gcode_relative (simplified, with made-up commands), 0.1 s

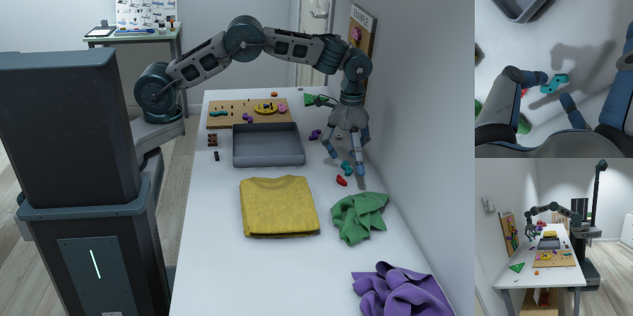R 126 -627 56, 0 0 -100, 7 -100 0, 34, tips 0 -26 157, 124 0 138, 0 27 158, -124 0 138. Base. Camera -801 -298 644, 84 -2 -54, -4 -100 -3

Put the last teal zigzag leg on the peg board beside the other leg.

G91 G1 X-3.2 Y-3.7 Z-2.7 A0.2 B0.1 C3.8 S27.5
M100 (thumb) 0.0 -0.4 1.0
M100 (index) 2.0 0.0 -1.0
M100 (middle) 0.0 3.2 2.0
M100 (ring) 0.0 0.0 -1.0
